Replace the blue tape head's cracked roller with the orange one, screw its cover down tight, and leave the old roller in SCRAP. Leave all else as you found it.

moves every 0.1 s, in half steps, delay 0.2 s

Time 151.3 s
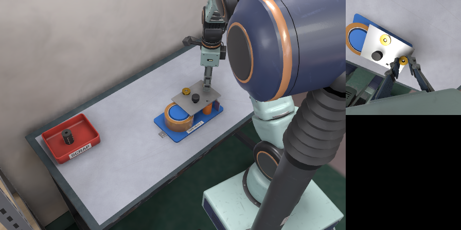C551 R530733470500600500520500598026e534603404

R499502498500568500500
R499502498498548501510
R499502498500526500500
hold
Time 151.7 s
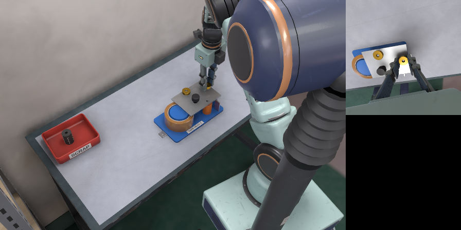C551 R530733470500600500569500572026e529604403

hold
R501500502500492500500
R501500502500450500500
R501500502500406500500
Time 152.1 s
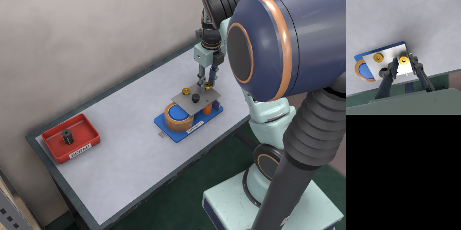C551 R530733470500600500577500564037e528605403

R500500500500386500500
R500500500500382500500
R500500500500382500500
R500498500500384500500
